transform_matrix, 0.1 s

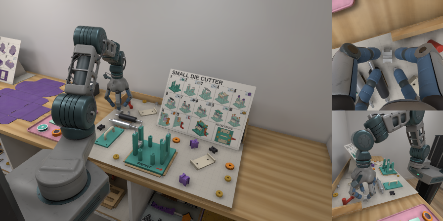R 627 189 73, 0 0 -100, 52 -86 0, 43, tips 0 -31 158, 31 0 158, 0 31 158, -32 0 158. Base. Camera -269 -471 711, 78 33 -52, 42 -91 5
matrix: 0.856 0.518 -0.003 0.627 0.518 -0.856 0.000 0.189 -0.002 -0.001 -1.000 0.073; gripper: 0.043; thumb: 0.000 -0.031 0.158; index: 0.031 0.000 0.158; middle: 0.000 0.031 0.158; ring: -0.032 0.000 0.158
base: 0.000 0.000 0.000

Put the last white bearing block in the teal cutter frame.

matrix: 0.856 0.518 -0.001 0.627 0.518 -0.856 0.000 0.189 -0.001 0.000 -1.000 0.069; gripper: 0.044; index: 0.032 0.000 0.158; middle: 0.000 0.032 0.158; ring: -0.031 0.000 0.158
base: 0.000 0.000 -0.001
